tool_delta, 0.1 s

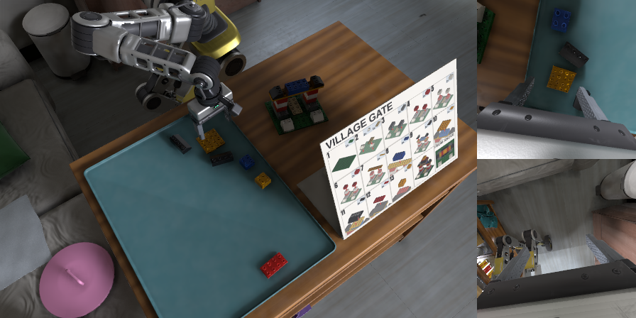R -697 848 1261, 0 100 0, -56 0 83, 110. L -102 869 620, 1 100 -1, -78 1 -63, 84. Base. Camera 1735, -4 86 51, 100 4 0

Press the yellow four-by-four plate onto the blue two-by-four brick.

R500500500500500500500 L486514516500499510500 B500500500
